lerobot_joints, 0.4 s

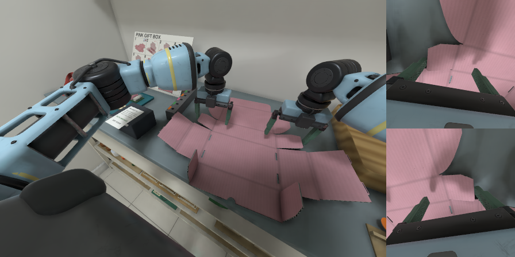R joints 126 15 -85 62 90 -95 41, 641 -106 45, 1 3 -100, 9 -100 -2, 110. L joints 128 27 -89 75 95 -93 54, 612 159 46, 0 -3 -100, 9 -100 3, 110. Torso joints 316. Base. Head 27 43. Camera 215 38 372, 65 34 -69, 46 -89 0
{"right_j1.pos": 125.9, "right_j2.pos": 15.5, "right_j3.pos": -84.9, "right_j4.pos": 61.9, "right_j5.pos": 90.3, "right_j6.pos": -95.0, "right_j7.pos": 41.2, "right_grip.pos": 100, "left_j1.pos": 128.0, "left_j2.pos": 26.9, "left_j3.pos": -88.7, "left_j4.pos": 75.2, "left_j5.pos": 94.7, "left_j6.pos": -93.2, "left_j7.pos": 54.0, "left_grip.pos": 100, "t1.pos": 316.5, "forward.pos": 0.0, "left.pos": 0.0, "turn_left.pos": 0.0, "pan.pos": 27.5, "tilt.pos": 43.3}

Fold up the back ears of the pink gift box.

{"right_j1.pos": 122.9, "right_j2.pos": 17.6, "right_j3.pos": -85.2, "right_j4.pos": 63.5, "right_j5.pos": 89.1, "right_j6.pos": -92.3, "right_j7.pos": 40.4, "right_grip.pos": 100, "left_j1.pos": 125.9, "left_j2.pos": 29.2, "left_j3.pos": -90.6, "left_j4.pos": 77.2, "left_j5.pos": 94.1, "left_j6.pos": -89.5, "left_j7.pos": 53.3, "left_grip.pos": 100, "t1.pos": 317.8, "forward.pos": -0.1, "left.pos": 0.1, "turn_left.pos": 0.0, "pan.pos": 27.4, "tilt.pos": 43.3}
